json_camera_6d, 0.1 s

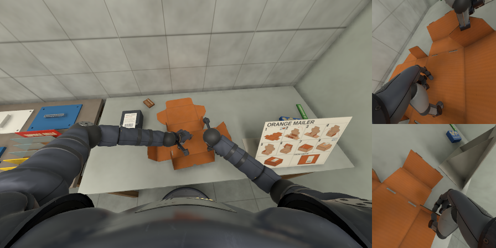R 149 148 734, -27 56 78, 94 -2 34, 0, tips 17 35 106, 19 52 107, 6 44 71, -10 40 63, -21 39 57. L -4 120 815, -1 54 84, -68 62 -40, 43, tips 15 -7 119, 15 -86 120, 6 -44 74, -10 -40 66, -21 -39 60. Base. Head 0 58. Camera 766, 0 -53 -85
{"right": {"position": [0.149, 0.148, 0.734], "rotation": [-0.208, -0.826, 0.523, 0.941, -0.024, 0.338], "gripper": 0.000, "thumb": [0.017, 0.035, 0.106], "index": [0.019, 0.052, 0.107], "middle": [0.006, 0.044, 0.071], "ring": [-0.010, 0.040, 0.063], "little": [-0.021, 0.039, 0.057]}, "left": {"position": [-0.004, 0.120, 0.815], "rotation": [0.732, 0.578, -0.360, -0.681, 0.616, -0.396], "gripper": 0.043, "thumb": [0.015, -0.007, 0.119], "index": [0.015, -0.086, 0.120], "middle": [0.006, -0.044, 0.074], "ring": [-0.010, -0.040, 0.066], "little": [-0.021, -0.039, 0.060]}, "base": [0.000, 0.000, 0.000], "head": [-0.002, 1.011]}

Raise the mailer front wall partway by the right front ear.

{"right": {"position": [0.144, 0.126, 0.746], "rotation": [-0.208, -0.827, 0.522, 0.940, -0.021, 0.341], "gripper": 0.000, "thumb": [0.019, 0.044, 0.102], "index": [0.021, 0.044, 0.102], "middle": [0.006, 0.043, 0.069], "ring": [-0.010, 0.040, 0.060], "little": [-0.021, 0.039, 0.055]}, "left": {"position": [-0.005, 0.128, 0.825], "rotation": [0.732, 0.575, -0.365, -0.681, 0.616, -0.395], "gripper": 0.044, "thumb": [0.016, -0.008, 0.120], "index": [0.017, -0.090, 0.121], "middle": [0.006, -0.043, 0.074], "ring": [-0.010, -0.040, 0.066], "little": [-0.021, -0.039, 0.060]}, "base": [0.000, 0.000, 0.000], "head": [-0.002, 1.011]}
